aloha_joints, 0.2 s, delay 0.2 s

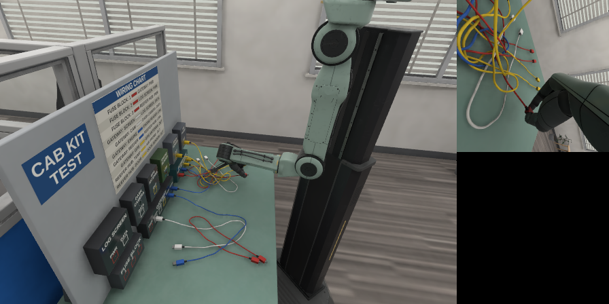R joints 56 -8 95 -47 -93 50, 107 -327 61, -48 24 -84, -45 -89 0, 1, tips 20 42 148, 21 71 151, 9 54 75, -13 51 67. Torso joints 832. Base. Camera 738 468 816, -47 -70 -53, -84 54 4
[0.979, -0.138, 1.662, -0.828, -1.621, 0.866, 0.01, 0.020, 0.042, 0.148, 0.021, 0.071, 0.151, 0.009, 0.054, 0.075, -0.013, 0.051, 0.067, 0.832, 0.000, 0.000, 0.000]

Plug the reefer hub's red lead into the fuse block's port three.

[0.975, -0.245, 1.785, -0.841, -1.420, 0.650, 0.00, 0.025, 0.080, 0.130, 0.029, 0.031, 0.130, 0.009, 0.054, 0.076, -0.013, 0.052, 0.067, 0.832, 0.000, 0.000, 0.000]
